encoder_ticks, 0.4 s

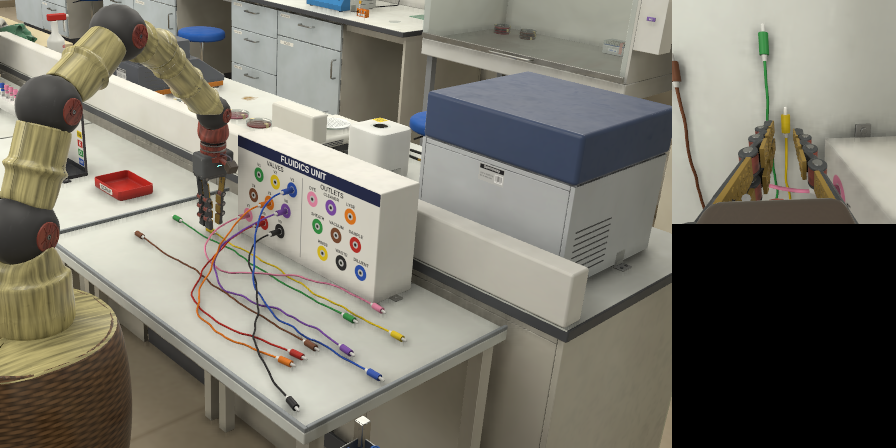R joints -23 25 28 78 3 48 -69, 625 268 47, 0 4 -100, 100 1 0, 25. Torso joints 131. Base. Camera -499 -1369 889, 63 67 -39, 74 -67 4
1783,2331,2368,2931,2083,2592,1259,25,131,0,0,2048

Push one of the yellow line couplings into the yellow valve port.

1785,2333,2370,2930,2085,2585,1259,58,131,0,0,2048
